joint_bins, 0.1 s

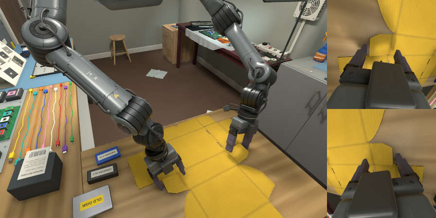R joints 58 24 -91 55 -41 -11 117, 600 -161 879, 27 22 -94, -3 -97 -23, 80. L joints 53 12 -62 31 -50 -16 79, 629 139 879, 22 -27 -94, -15 -96 25, 80. Torso joints 613. Base. Camera 847 -343 1437, -66 40 -64, 53 85 0

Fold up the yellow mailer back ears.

126 131 130 130 132 135 125 217 128 126 131 123 126 138 123 217 128 128 128 128
